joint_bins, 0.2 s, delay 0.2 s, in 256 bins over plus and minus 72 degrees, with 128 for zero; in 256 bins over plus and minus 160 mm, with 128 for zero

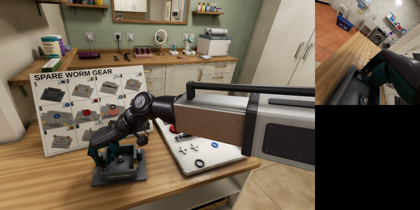R joints -61 79 122 41 -49 -62, 288 651 898, -5 16 -99, -23 96 16, 11, tips 15 34 122, 23 60 122, 6 60 122, -8 28 65, -17 31 57. Torso joints 696. Base. Camera -37 476 1297, 87 3 -50, 6 -100 4

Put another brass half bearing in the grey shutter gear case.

127 128 129 123 128 134 0 128 128 128 128 128 128 128 128 128 128 128 128 128 128 128 128 128 128 128
